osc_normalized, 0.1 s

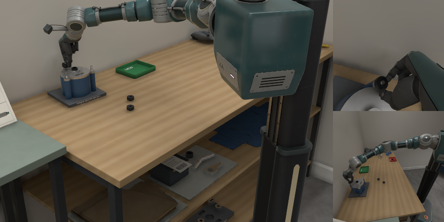R 466 -706 118, -1 0 -100, 28 -96 0, 8, tips 16 31 124, 16 61 124, 6 45 62, -10 43 55, -22 42 51. Base. Camera 514 959 731, -23 -86 -45, -97 26 1

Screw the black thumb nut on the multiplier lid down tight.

[0.003, 0.000, -0.002, 0.000, 0.000, 0.000, 0.82, 0.000, 0.000, 0.000, 0.000, 0.000, 0.000, 0.000, 0.000, 0.000, 0.000, 0.000, 0.000, 0.000, 0.000, 0.000, 0.001, 0.000, 0.002]
